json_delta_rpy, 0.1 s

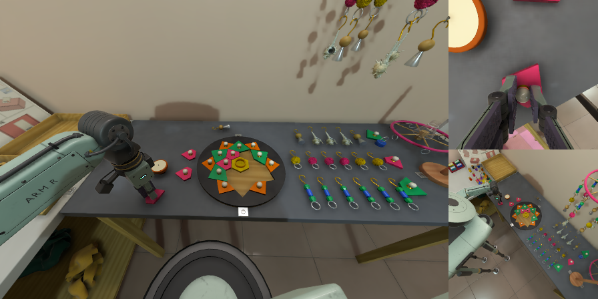R 525 154 31, 0 0 -100, -76 -65 0, 16. Base. Head -13 45. Camera 236 -19 462, 69 -16 -70, -23 -97 0

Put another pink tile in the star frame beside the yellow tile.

{"arm": {"position": {"x": 1.6, "y": -6.5, "z": 14.6}, "rotation": {"roll": 0.0, "pitch": 0.0, "yaw": 1.5}, "grip": 0.00}}
